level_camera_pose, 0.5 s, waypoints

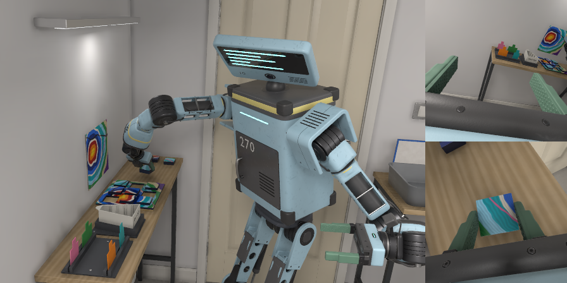R -283 723 1746, 23 75 62, 94 0 -34, 54. L 312 523 838, -98 7 16, 16 -5 99, 110. Base. Camera 782, 2 31 95, 100 -5 0
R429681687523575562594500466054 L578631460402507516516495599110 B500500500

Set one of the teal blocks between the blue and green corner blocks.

R431675681501575566600500499044
